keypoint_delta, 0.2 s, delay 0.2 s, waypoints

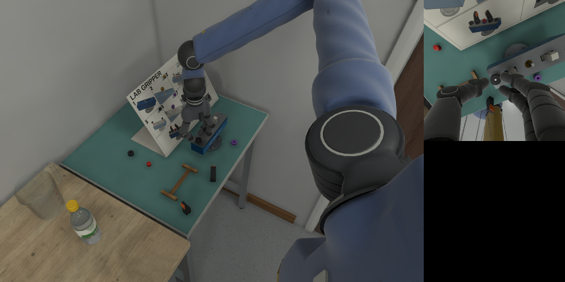R -52 943 827, 1 100 0, 85 -1 52, 20, tips 0 -22 177, 15 21 178, -15 21 178. Base. Camera 1071, 0 76 65, 100 0 0

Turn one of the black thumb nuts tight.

R502499498519501479478501522t500500500i500500500m500500500 B500500500
